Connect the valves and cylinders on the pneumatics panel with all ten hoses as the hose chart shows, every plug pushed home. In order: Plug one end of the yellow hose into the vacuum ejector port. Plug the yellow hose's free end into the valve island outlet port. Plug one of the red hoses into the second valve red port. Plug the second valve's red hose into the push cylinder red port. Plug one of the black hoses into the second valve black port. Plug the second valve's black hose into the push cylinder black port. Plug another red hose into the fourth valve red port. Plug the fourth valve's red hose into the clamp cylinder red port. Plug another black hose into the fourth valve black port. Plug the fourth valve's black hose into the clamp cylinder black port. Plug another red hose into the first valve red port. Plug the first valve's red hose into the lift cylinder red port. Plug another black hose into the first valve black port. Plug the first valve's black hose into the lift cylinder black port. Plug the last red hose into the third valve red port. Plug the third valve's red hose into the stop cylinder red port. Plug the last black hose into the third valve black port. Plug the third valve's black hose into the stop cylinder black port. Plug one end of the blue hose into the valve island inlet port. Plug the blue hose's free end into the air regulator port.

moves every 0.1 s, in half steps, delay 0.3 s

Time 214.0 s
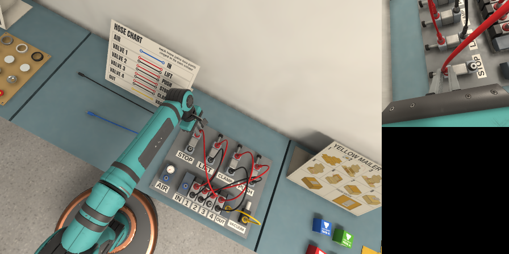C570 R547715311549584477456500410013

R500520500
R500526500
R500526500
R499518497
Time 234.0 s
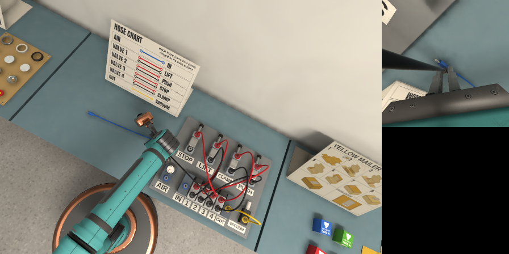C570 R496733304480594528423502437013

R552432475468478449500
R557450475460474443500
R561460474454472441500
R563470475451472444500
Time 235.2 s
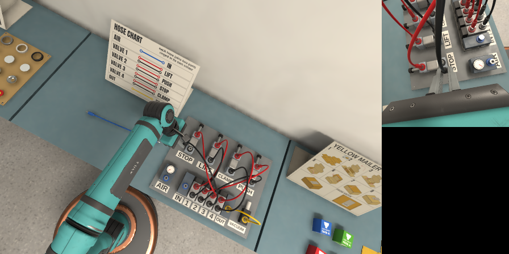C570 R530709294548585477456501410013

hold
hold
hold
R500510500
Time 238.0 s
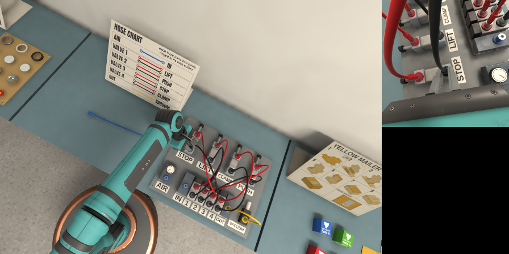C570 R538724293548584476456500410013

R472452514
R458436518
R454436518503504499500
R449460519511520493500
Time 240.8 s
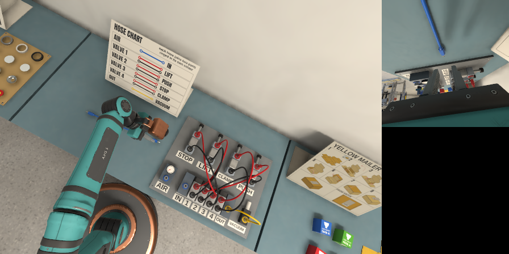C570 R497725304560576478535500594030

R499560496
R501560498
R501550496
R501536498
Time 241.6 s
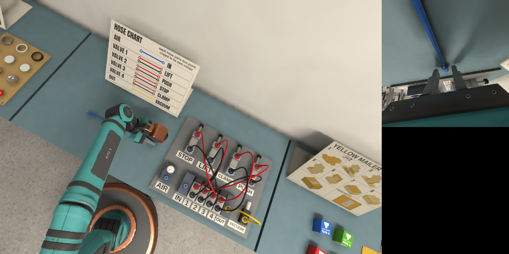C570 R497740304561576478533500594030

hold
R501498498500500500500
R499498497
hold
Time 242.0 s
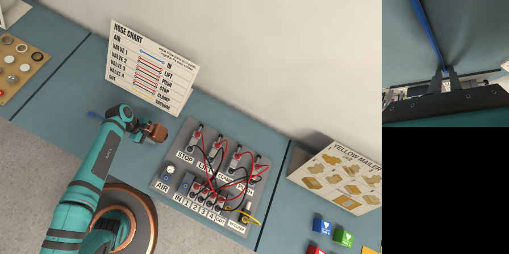C570 R497740304561577479533500595013

hold
hold
R504474495
R507448492502500501500
R515422480515506501500
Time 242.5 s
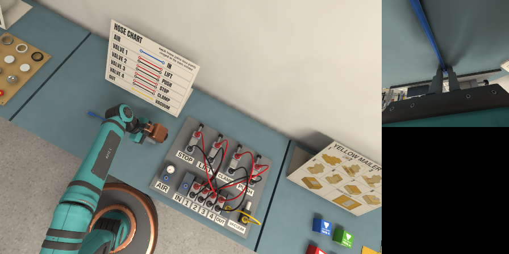C570 R497740304561577479533500594013

R523416470530512499500
R528422461549520499500
R530436459563526500500
R529448457570530500500
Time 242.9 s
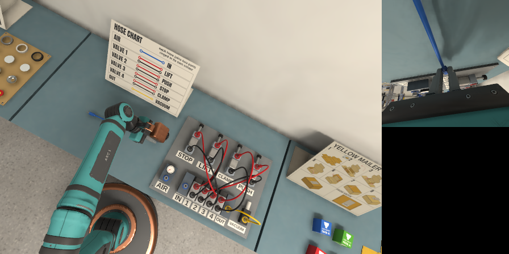C570 R498733303560577480534498594013

R529454457571530501500
R530458455571530501500
R530458453571528501500
R532458449571530501500
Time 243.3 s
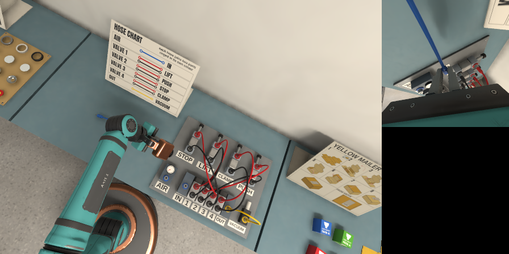C570 R505719295558581503550461577013

R532458449570530498500
R532460447570530500500
R530460447570530500500
R530460447571530501500
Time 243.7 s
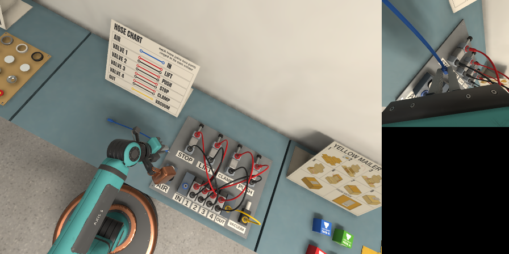C570 R510713287560576525561436547013

R531462445570530500500
R532468441553524505500
R535472438536516512500
R537478440526510517500
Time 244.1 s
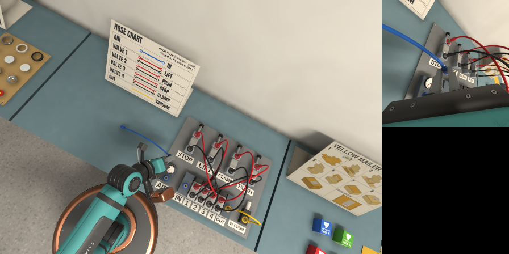C570 R516705278566561545567426502013

R533488450520506521500
R528500461516504527500
R523508470515502532500
R520512471516500535500
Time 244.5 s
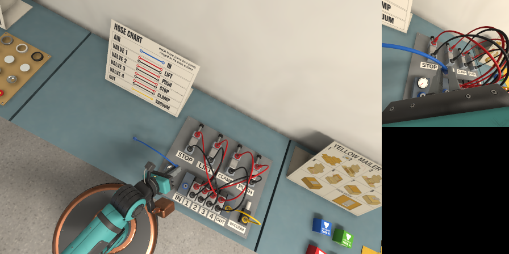C570 R523700265567551553571436472013

R520520471517500539500
R522530472521500545500
R522538472522500549500
R524546472523500552500
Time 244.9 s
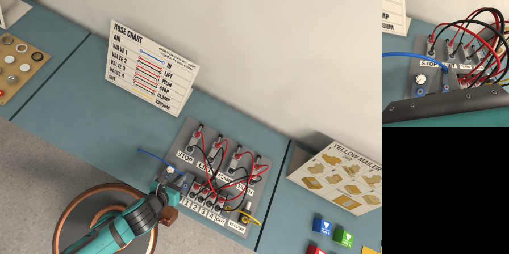C570 R528702259557558558582455465013

R521548473522500547500
R516548476516500535500
R511542480
R504526487503500505500
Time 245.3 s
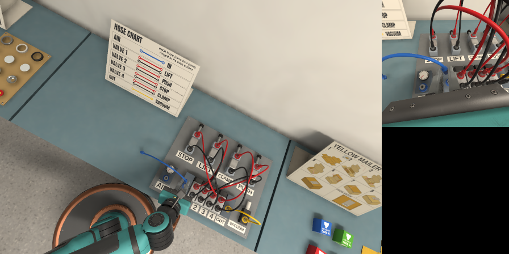C570 R531708255540564565591483461013

hold
R499502497499500502500
R498498499
hold
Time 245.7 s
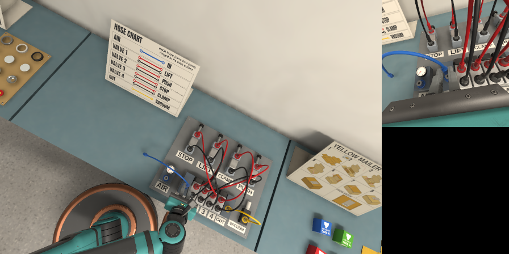C570 R534716251530564570592499461013

hold
hold
hold
hold
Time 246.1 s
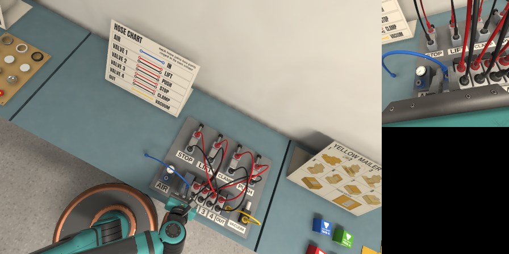C570 R534716251530565570592500461013

hold
hold
hold
hold
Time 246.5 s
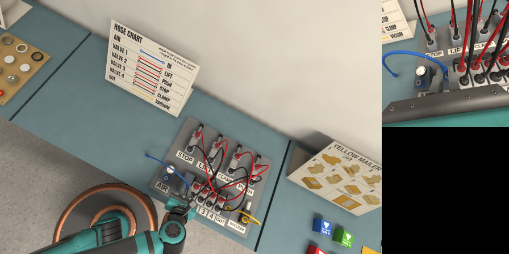C570 R534716251530565570592500461013

hold
hold
hold
hold
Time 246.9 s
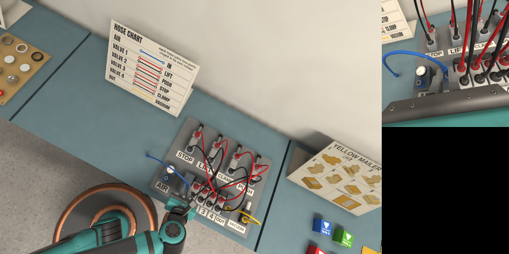C570 R534716251530565570592500461013

hold
hold
hold
hold
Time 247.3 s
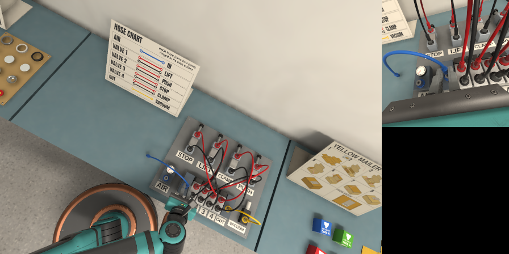C570 R534716251530565570592500461013

hold
R498510499503500499500
R498522499
R498528499
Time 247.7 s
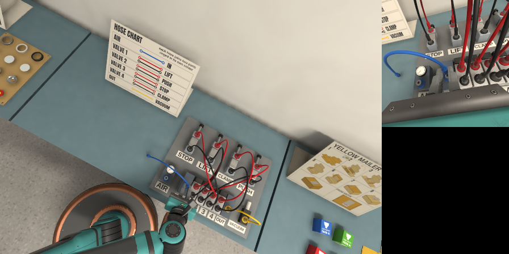C570 R534716251530565570592500461013

R501524498
R499518497
R499512497
R500508500500500500500
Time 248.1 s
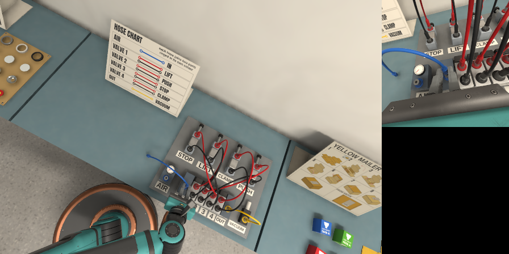C570 R534721251530564571592500461013

hold
hold
hold
hold
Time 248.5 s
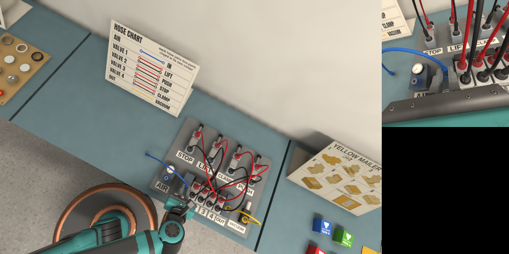C570 R534722251530564571592500461013

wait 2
R500506500
R500514500497500501500
R500520500
R500524500495500503500
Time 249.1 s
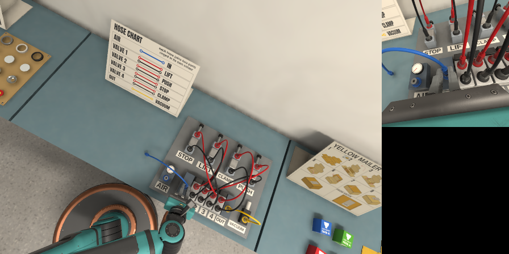C570 R534722251530564571592500461013

R500522500
hold
hold
hold
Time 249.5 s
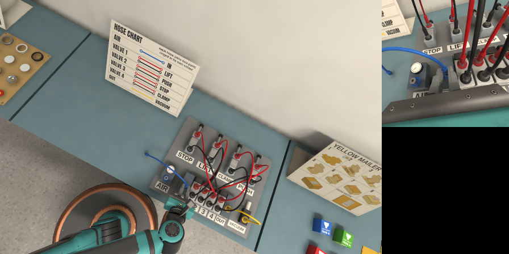C570 R534724251530564571592500461013

R500512500
R500504500497500503500
R500496500499500502500
R498494499
hold
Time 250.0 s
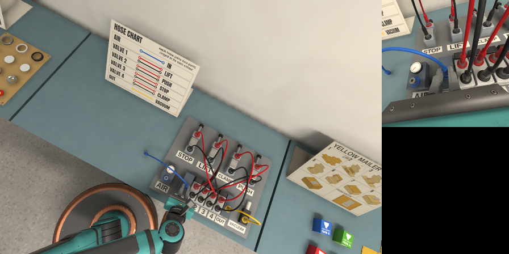C570 R534724251530564571592500461013

R499494497503500499500
hold
hold
R498496499500500500513
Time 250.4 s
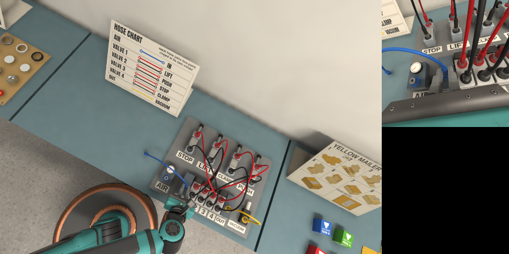C570 R534724251530565570592500461013

R497496495
R490484480
R483468461
R477454450
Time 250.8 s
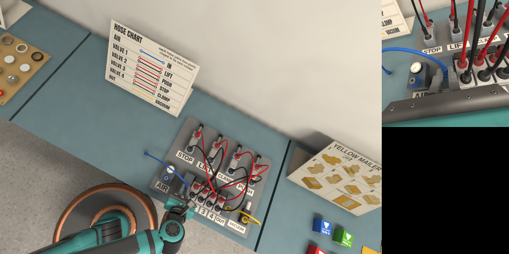C570 R534724251530564571592500461019

R475448449
R463440467496494494500
R452432486490484486500
R441426508475462467500
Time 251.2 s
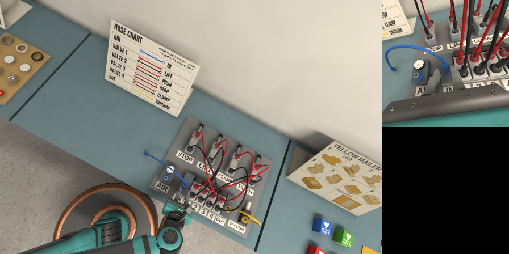C570 R531718244530564571592500461026

R439428518462442449500
R446436524452426440500
R452448524451420439500
R456458525452416440500
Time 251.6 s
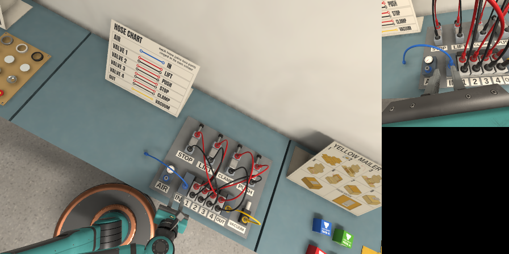C570 R521706242529567568596484476026

R455466529454414443503
R453478535455410445500
R453490541458408450500
R454506544459406453500
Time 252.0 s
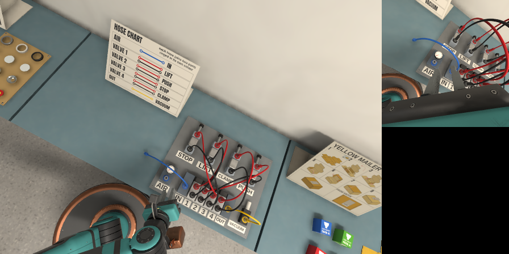C570 R513697247525576560583452527026

R458516545460406455500
R460526544461404460500
R462532544462402462500
R464538545465398467500
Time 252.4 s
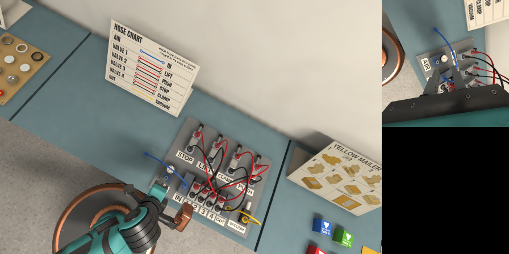C570 R503695255519585548524448582029

R465542543466396470500
R465544541467396472500
R465544541468394475500
R463544541471394480500
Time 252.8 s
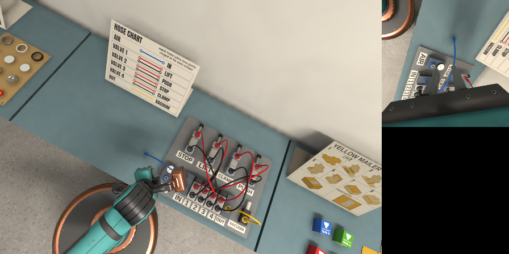C570 R496701263514592537456473586029

R463544541472392484500
R461544540473392487500
R461544540474390489500
R463544541477390494500
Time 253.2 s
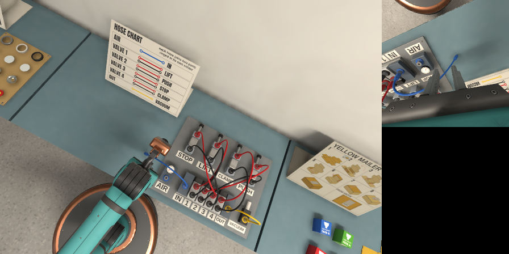C570 R490709271509596525408498540029

R464544545477390499503
R465548556480394502500
R467548567482404503500
R481538570488432504500
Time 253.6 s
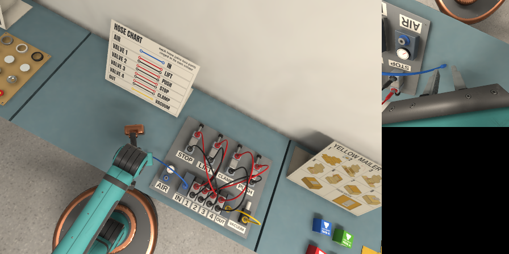C570 R484716277504599514403507478029

R494524561492460504500
R502510539
hold
hold
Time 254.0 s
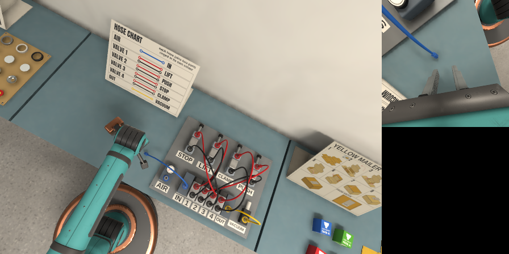C570 R478725290499600502436501423032

R499498497502500501500
hold
hold
R511506491
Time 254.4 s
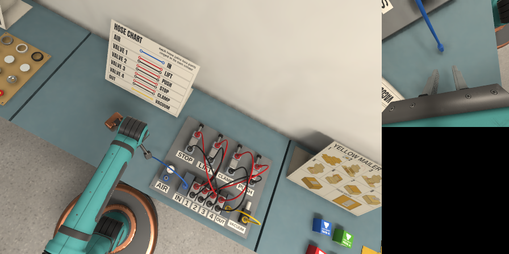C570 R478726294498600501439500421032

R523516482
R532526473500502500500
R535530470
R532532475
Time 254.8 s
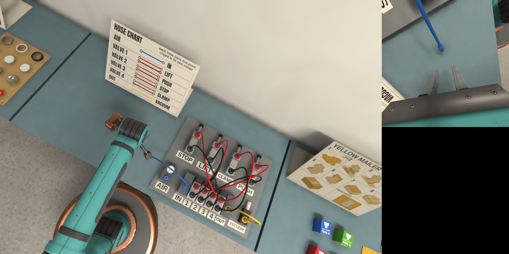C570 R479726294498600502439500420032

R525534481
R517528487
R509520490
hold
